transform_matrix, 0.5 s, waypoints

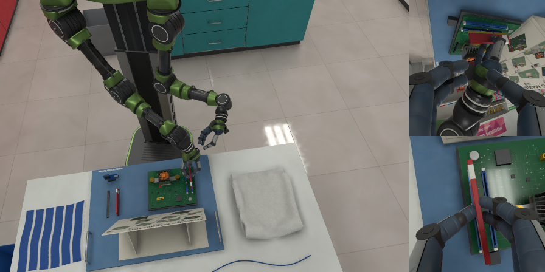R 485 333 840, 51 -2 -86, 14 -99 10, 0, tips 0 -7 143, 12 10 146, -12 11 146. L 362 393 944, 56 -56 -61, 81 52 27, 24, tips 0 21 145, 12 -20 147, -12 -20 146. Base. Camera 1184 506 2247, -55 -7 -83, -9 100 -3
right matrix: 0.851 0.135 0.507 0.485 0.170 -0.985 -0.022 0.333 0.497 0.105 -0.862 0.840; gripper: 0.000; thumb: 0.000 -0.007 0.143; index: 0.012 0.010 0.146; middle: -0.012 0.011 0.146
left matrix: -0.164 0.812 0.560 0.362 0.651 0.516 -0.557 0.393 -0.741 0.273 -0.613 0.944; gripper: 0.024; thumb: 0.000 0.021 0.145; index: 0.012 -0.020 0.147; middle: -0.012 -0.020 0.146
base: 0.000 0.000 0.000

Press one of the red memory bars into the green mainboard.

right matrix: 0.855 0.108 0.507 0.485 0.150 -0.988 -0.042 0.334 0.496 0.112 -0.861 0.827; thumb: 0.000 0.015 0.130; index: 0.012 -0.012 0.134; middle: -0.012 -0.010 0.135
left thumb: 0.000 0.022 0.145; middle: -0.012 -0.020 0.147
